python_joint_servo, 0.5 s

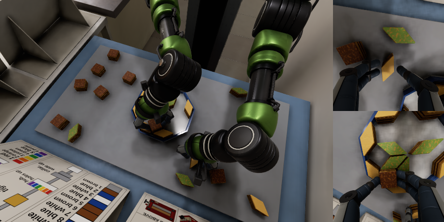R joints -30 25 74 -38 -86 -108, 602 -2 64, 0 0 -100, -73 69 0, 33, tips 0 -25 146, 12 25 147, -12 25 146. L joints 1 30 63 40 -90 93, 651 157 42, 0 0 -100, 6 -100 0, 36, tips 0 27 145, 12 -26 147, -12 -26 146. Torso joints 735. Base. Camera 783 116 587, -41 -17 -90, -39 92 0
right.servo_j([-0.519, 0.439, 1.284, -0.664, -1.500, -1.890])
right.gripper.move(0.033)
right.move_thumb(0.000, -0.025, 0.146)
right.move_index(0.012, 0.025, 0.147)
right.move_middle(-0.012, 0.025, 0.146)
left.servo_j([0.011, 0.520, 1.093, 0.697, -1.568, 1.631])
left.gripper.move(0.036)
left.move_thumb(0.000, 0.027, 0.145)
left.move_index(0.012, -0.026, 0.147)
left.move_middle(-0.012, -0.026, 0.146)
torso.move(0.735)
base.move(0.000, 0.000, 0.000)

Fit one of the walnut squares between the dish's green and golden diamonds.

right.servo_j([-0.518, 0.439, 1.283, -0.664, -1.498, -1.890])
right.gripper.move(0.034)
right.move_thumb(0.000, -0.027, 0.146)
right.move_middle(-0.012, 0.026, 0.146)
left.servo_j([0.010, 0.522, 1.090, 0.697, -1.566, 1.632])
left.gripper.move(0.026)
left.move_thumb(0.000, 0.022, 0.145)
left.move_index(0.012, -0.021, 0.147)
left.move_middle(-0.012, -0.022, 0.146)
